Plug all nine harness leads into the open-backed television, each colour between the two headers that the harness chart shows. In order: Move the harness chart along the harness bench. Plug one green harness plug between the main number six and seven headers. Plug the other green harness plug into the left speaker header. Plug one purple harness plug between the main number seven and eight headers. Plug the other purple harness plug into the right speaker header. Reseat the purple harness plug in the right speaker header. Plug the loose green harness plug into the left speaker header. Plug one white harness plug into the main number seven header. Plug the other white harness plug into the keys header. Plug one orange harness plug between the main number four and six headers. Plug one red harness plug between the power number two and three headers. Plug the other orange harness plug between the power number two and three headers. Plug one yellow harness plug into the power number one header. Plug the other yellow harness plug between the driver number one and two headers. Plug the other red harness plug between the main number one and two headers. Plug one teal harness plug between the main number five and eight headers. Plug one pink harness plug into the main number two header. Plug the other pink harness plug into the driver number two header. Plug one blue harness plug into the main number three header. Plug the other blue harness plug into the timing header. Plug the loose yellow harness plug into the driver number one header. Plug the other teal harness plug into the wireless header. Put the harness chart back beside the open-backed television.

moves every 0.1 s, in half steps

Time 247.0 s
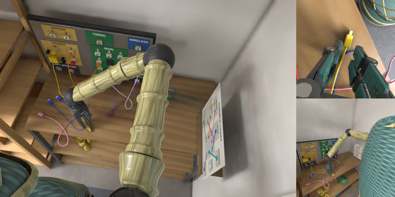C558 R435786382510599487421500438024e523655389

R500524500
R500526498
R498514500
R500506500
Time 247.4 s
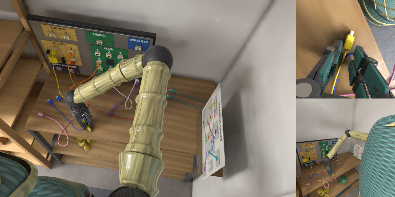C558 R435790382509599487421500438024e522658389

hold
R500502498500500500476
hold
hold
